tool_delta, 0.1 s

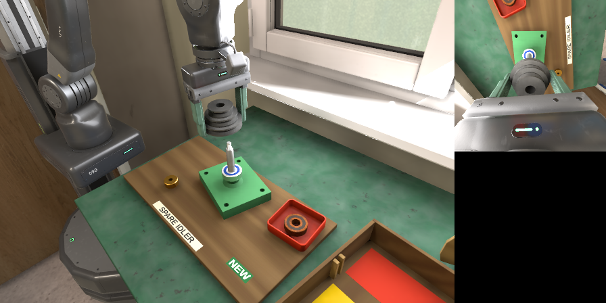R -38 301 492, 0 100 0, -87 0 -49, 77. Camera 482, -5 60 79, 100 9 0

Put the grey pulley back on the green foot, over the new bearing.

R516499508500501500490
